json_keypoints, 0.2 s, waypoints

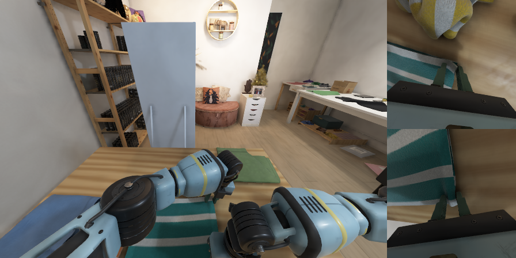R 355 -74 297, -1 24 -97, 5 -97 -24, 25. L 546 -72 297, 0 24 -97, 3 -97 -24, 25. Base. Head 0 29. Camera 212 0 816, 88 0 -48, 0 -100 0
{"right": {"points": [356.9, -102.8, 413.6, 354.3, -52.2, 302.5, 356.5, -95.6, 291.7]}, "left": {"points": [545.8, -100.6, 413.8, 546.7, -94.1, 291.8, 545.3, -50.2, 302.5]}, "base": [0.0, 0.0, 0.000], "head": [-0.001, 0.499]}

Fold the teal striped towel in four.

{"right": {"points": [357.4, -103.3, 411.9, 354.8, -50.3, 302.0, 356.9, -93.2, 290.3]}, "left": {"points": [545.8, -99.8, 411.6, 546.8, -90.1, 290.0, 545.4, -47.1, 301.5]}, "base": [-0.1, -0.1, 0.000]}
